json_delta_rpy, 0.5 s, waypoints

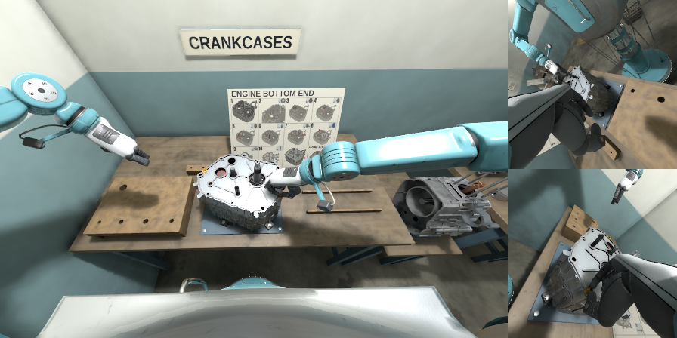R 381 -88 182, -1 0 -100, 42 91 0, 0, tips 14 35 106, 19 55 108, 7 44 64. L 454 331 271, 26 6 -96, 32 94 14, 8, tips 17 -31 107, 18 -64 108, 6 -43 74. Base. Camera 125 -2 653, 61 -1 -79, -2 -100 0

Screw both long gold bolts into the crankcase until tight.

{"right": {"position": {"x": -0.7, "y": -2.5, "z": -1.0}, "rotation": {"roll": 0.2, "pitch": -0.2, "yaw": -56.8}, "thumb": {"thumb_x": 7.0, "thumb_y": 20.0, "thumb_z": -12.0}, "index": {"index_x": 4.0, "index_y": -19.0, "index_z": -13.0}, "middle": {"middle_x": 0.0, "middle_y": 0.8, "middle_z": -0.5}}, "left": {"position": {"x": 0.0, "y": 0.1, "z": 0.4}, "rotation": {"roll": 0.0, "pitch": -0.1, "yaw": 0.0}, "thumb": {"thumb_x": 0.0, "thumb_y": -0.1, "thumb_z": 0.0}, "index": {"index_x": -0.6, "index_y": -0.3, "index_z": 0.3}, "middle": {"middle_x": 0.0, "middle_y": 0.2, "middle_z": 0.4}}}
